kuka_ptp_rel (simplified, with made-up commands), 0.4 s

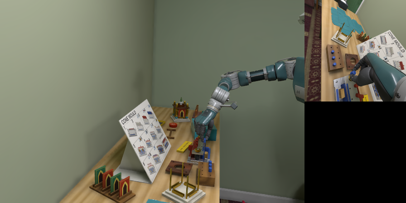R joints 72 25 -87 93 -130 56 -139, 578 69 141, 0 0 -100, 82 57 0, 3, tips 15 33 125, 16 59 126, 7 43 69, -10 41 61, -21 40 55. Torso joints 760. Base. Camera 877 1297 617, -4 -97 -24, -100 3 3

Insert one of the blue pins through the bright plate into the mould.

PTP_REL {A1 -1.08, A2 6.25, A3 -0.47, A4 1.93, A5 2.32, A6 -3.66, A7 -4.49}
GRIP(0.0)
SET_thumb({thumb_x -0.2, thumb_y -1.0, thumb_z -0.1})
SET_index({index_x -0.8, index_y 1.2, index_z 0.3})
SET_middle({middle_x 0.0, middle_y -0.1, middle_z 2.3})
SET_ring({ring_x 0.1, ring_y -0.1, ring_z 2.2})
SET_little({little_x 0.0, little_y -0.1, little_z 1.0})
